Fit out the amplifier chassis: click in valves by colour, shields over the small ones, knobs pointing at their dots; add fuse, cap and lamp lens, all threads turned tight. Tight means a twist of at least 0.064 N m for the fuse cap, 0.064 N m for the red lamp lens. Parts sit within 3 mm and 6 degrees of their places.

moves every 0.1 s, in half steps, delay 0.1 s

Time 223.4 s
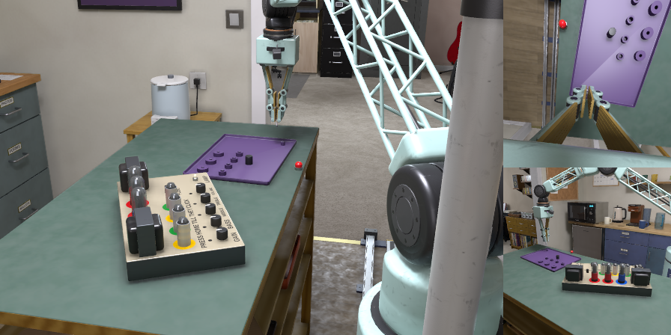C522 R519621669499600501403499523004e543501561

R445476411
R446482409496502500500
R444486408
R445488411
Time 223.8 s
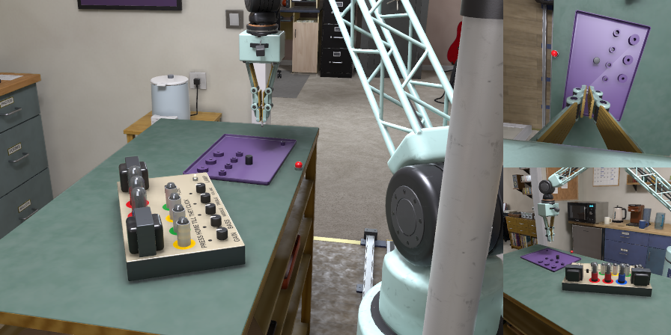C522 R507616650500600502403499524004e537484547

R446490409
R444494408
R444494408
R444494410497502501500
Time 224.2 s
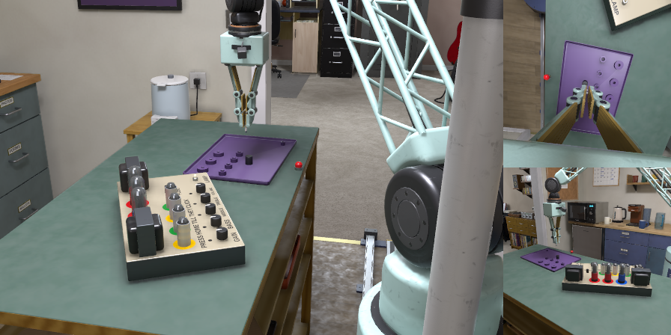C522 R495615630500600502403500524004e531472534

R444496410
R444498408
R444498408496500500500
R444500408
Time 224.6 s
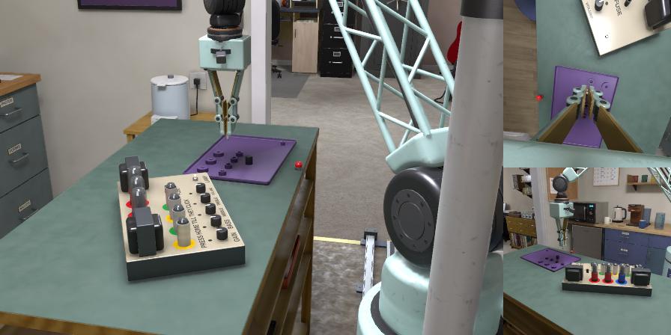C522 R484614612500600502403499525004e525464521

R444500410
R445502411
R445502411496502500500
R444504408
